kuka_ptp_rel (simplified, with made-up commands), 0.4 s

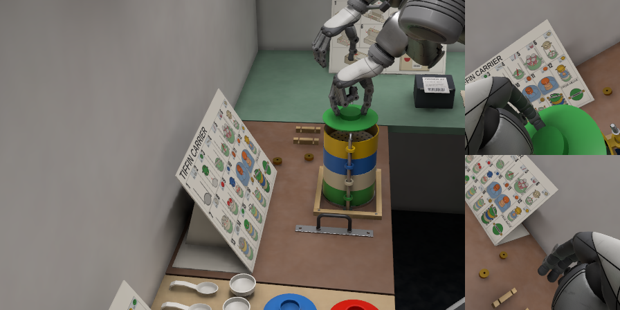R joints 108 87 -111 127 75 -38 45, 607 -287 263, 0 0 -100, 90 43 0, 71, tips 12 8 134, 25 95 135, 7 95 135, -11 95 131. L joints 118 42 -107 129 69 -72 127, 563 2 253, 0 0 -100, -98 -18 0, 31, tips 13 -17 134, 16 -80 135, 7 -49 67, -11 -47 60. Torso joints 699. Base. Camera 540 1319 950, 21 -82 -53, -98 -20 -7

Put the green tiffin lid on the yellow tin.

R: PTP_REL {A1 -0.04, A2 0.05, A3 -0.02, A4 -0.05, A5 0.08, A6 0.07, A7 -0.13}
R: GRIP(71.2)
L: PTP_REL {A1 -0.87, A2 -0.89, A3 -0.33, A4 -0.25, A5 -0.67, A6 -0.34, A7 0.98}
L: GRIP(15.9)
L: SET_thumb({thumb_x 0.0, thumb_y 0.0, thumb_z -0.9})
